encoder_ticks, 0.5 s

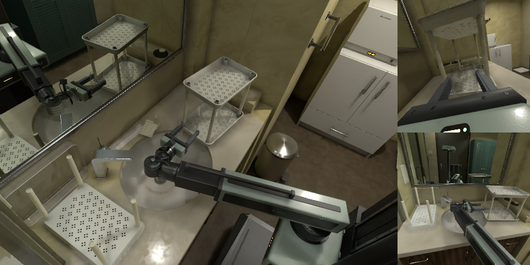R joints -18 136 -87 -109 -89, 667 -54 945, -3 -100 -4, -100 3 0, 67. Torso joints 456. Camera 331 621 1791, 26 -61 -75, -85 -51 12
1845,136,1053,803,1032,67,456

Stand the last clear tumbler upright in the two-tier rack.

1919,134,1038,816,1027,60,456
